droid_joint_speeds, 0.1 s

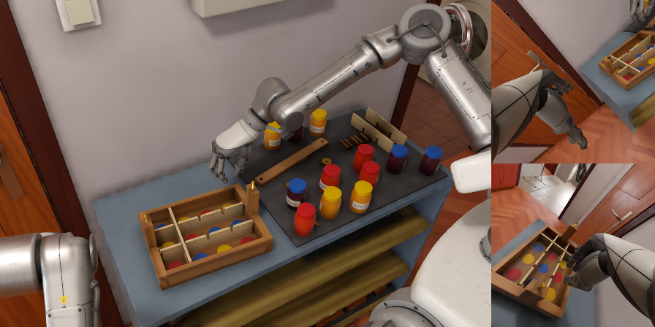R joints 115 41 -110 102 117 -20 -4, 641 58 175, 5 5 -100, 29 96 7, 16, tips 16 35 135, 26 67 136, 6 67 135, -11 43 71. L joints 20 79 14 111 88 -87 7, 547 518 265, 0 0 -100, -94 34 0, 104, tips 9 10 133, 25 -112 135, 7 -113 135, -11 -113 131. Torso joints 635. Base. Camera 18 555 944, 55 -49 -68, -65 -76 2

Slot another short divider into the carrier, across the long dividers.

[-0.24, 0.55, 0.16, 0.22, 0.19, -0.25, -0.58, 0.85, 0.000, 0.000, 0.000, 0.000, 0.000, 0.000, 0.000, 0.000, 0.000, 0.000, 0.000, 0.000, 0.00, 0.00, 0.01, -0.01, 0.01, 0.00, -0.01, 0.00, 0.000, 0.000, 0.000, 0.000, 0.000, 0.000, 0.000, 0.000, 0.000, 0.000, 0.000, 0.000, -0.004, 0.000, 0.000, 0.00]
